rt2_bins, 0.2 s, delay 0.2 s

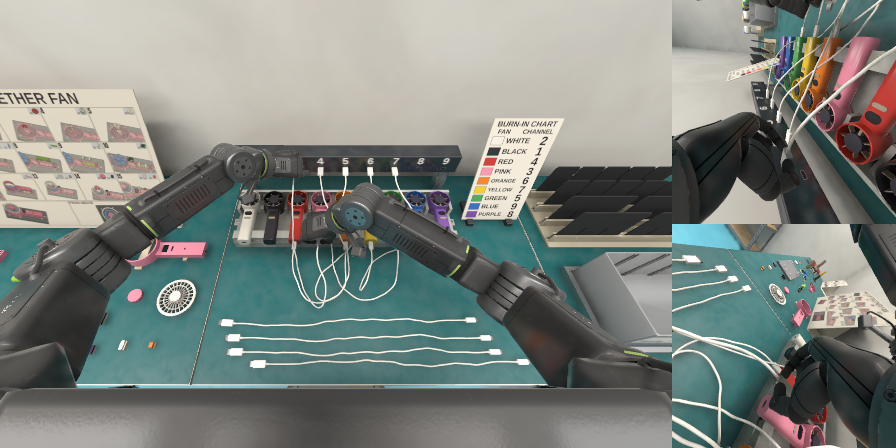R 459 45 120, 21 -1 -98, 0 100 -1, 3, tips 15 28 91, 15 48 92, 5 37 53, -8 36 46, -19 35 42. L 641 110 178, 68 0 -73, 0 100 0, 5, tips 15 -27 90, 16 -51 92, 5 -38 53, -8 -36 47, -18 -35 42. Base. Head 0 56. Camera 126 1 695, 56 0 -83, 0 -100 0

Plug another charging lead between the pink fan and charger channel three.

0 129 128 108 129 130 132 255 128 128 128 128 128 128 128 128 128 128 128 128 128 128 128 133 129 116 125 131 126 255 128 128 128 128 128 128 128 128 128 128 128 128 128 128 128 128 128 128 128 128
